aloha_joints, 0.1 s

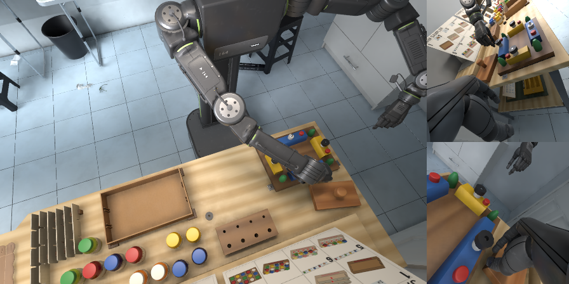R joints 67 -10 -78 30 97 -56 -61, 572 136 38, 1 -1 -100, 2 100 -1, 3, tips 13 28 104, 13 50 105, 6 37 62, -8 34 55, -18 33 50. L joints 79 76 -104 72 136 -56 -85, 474 466 75, 0 0 -100, -51 86 0, 26, tips 13 -12 105, 13 -65 105, 5 -37 62, -8 -33 55, -18 -33 50. Torso joints 675. Base. Camera 695 -289 845, -42 14 -90, 33 94 -1
[1.387, 1.328, -1.815, 1.255, 2.377, -0.975, -1.483, 0.32, 0.013, -0.012, 0.105, 0.013, -0.065, 0.105, 0.005, -0.037, 0.062, -0.008, -0.033, 0.055, -0.018, -0.033, 0.050, 1.177, -0.181, -1.369, 0.529, 1.696, -0.978, -1.062, 0.03, 0.013, 0.028, 0.104, 0.013, 0.050, 0.105, 0.006, 0.037, 0.062, -0.008, 0.034, 0.055, -0.018, 0.033, 0.050, 0.675, 0.000, 0.000, 0.000]

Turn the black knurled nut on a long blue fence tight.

[1.385, 1.327, -1.815, 1.252, 2.379, -0.975, -1.486, 0.32, 0.013, -0.012, 0.105, 0.013, -0.065, 0.105, 0.005, -0.037, 0.062, -0.008, -0.034, 0.056, -0.018, -0.033, 0.049, 1.197, -0.058, -1.524, 0.791, 1.644, -0.801, -0.673, 0.00, 0.013, 0.032, 0.104, 0.014, 0.045, 0.105, 0.005, 0.037, 0.061, -0.008, 0.034, 0.054, -0.018, 0.033, 0.049, 0.675, 0.000, 0.000, 0.000]
